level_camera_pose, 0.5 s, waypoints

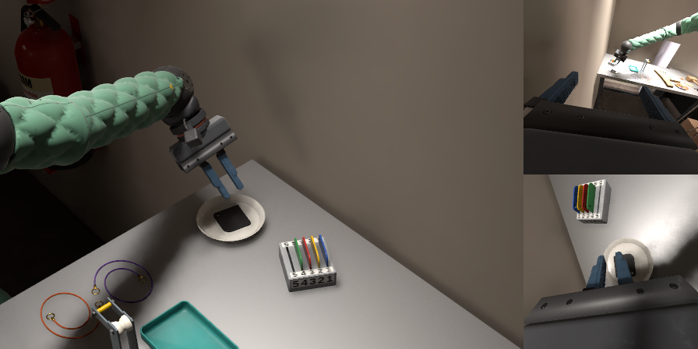R -82 1041 1187, 49 82 -31, -82 31 -49, 19. L -533 843 1787, 69 7 -72, -72 1 -69, 110. Camera 1962, -2 65 76, 100 2 0
R480760547549582469418531451019 L367711697569507428428501431110

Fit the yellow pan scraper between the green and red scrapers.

R516762522505597474402501482008
